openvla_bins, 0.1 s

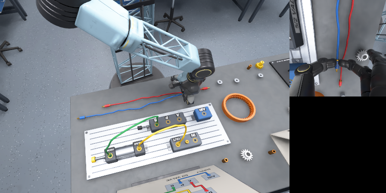R 202 -15 858, -2 38 93, -22 -91 36, 4, tips 0 -16 158, 30 97 175, 0 11 161, -30 96 176. Base. Camera 781, -2 -51 -86

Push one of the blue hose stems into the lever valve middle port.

128 127 126 128 128 128 0 128 128 128 128 128 128 128 128 128 128 128 128 128 128 128
